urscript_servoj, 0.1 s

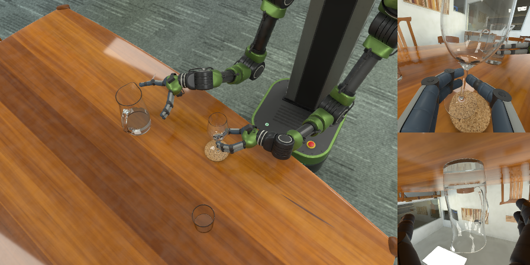R joints 15 14 111 -57 -69 -55, 657 -491 854, 86 -44 -26, 45 89 0, 126, tips 0 -95 133, 12 93 134, -12 93 134. L joints -17 28 84 77 -79 26, 684 -152 848, 62 -78 -13, -79 -62 -6, 2, tips 0 12 145, 12 -7 146, -12 -8 146. Torso joints 358. Camera 1304 181 2092, -43 -29 -86, -51 86 -4
servoj([0.2564, 0.2444, 1.9460, -1.0024, -1.1983, -0.9673]) # right
rq_move(0) # right
set_thumb([0.000, -0.095, 0.133]) # right
set_index([0.012, 0.093, 0.134]) # right
set_middle([-0.012, 0.093, 0.134]) # right
servoj([-0.2908, 0.4912, 1.4661, 1.3456, -1.3848, 0.4587]) # left
rq_move(251) # left
set_thumb([0.000, 0.012, 0.145]) # left
set_index([0.012, -0.007, 0.146]) # left
set_middle([-0.012, -0.008, 0.146]) # left
set_torso([0.358])

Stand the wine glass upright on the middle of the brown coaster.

servoj([-0.3172, 0.4508, 1.4774, 1.3961, -1.3079, 0.4632]) # left
rq_move(255) # left
set_thumb([0.000, -0.002, 0.138]) # left
set_index([0.012, 0.004, 0.141]) # left
set_middle([-0.012, 0.003, 0.141]) # left
